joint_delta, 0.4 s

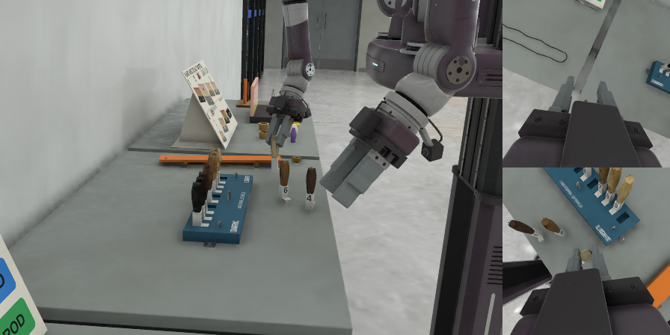R joints 27 47 44 98 -78 -37 -14, 359 -193 129, 27 52 -81, 88 -47 -1, 22. L joints 78 33 33 117 -60 -40 -4, 251 483 231, 60 15 -78, 26 -97 1, 46. Torso joints 890. Base. Camera 327 1191 474, 7 -95 -29, -100 -8 3

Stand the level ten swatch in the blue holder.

R406566352442385510735490 L500500500500500500500500 B500500500
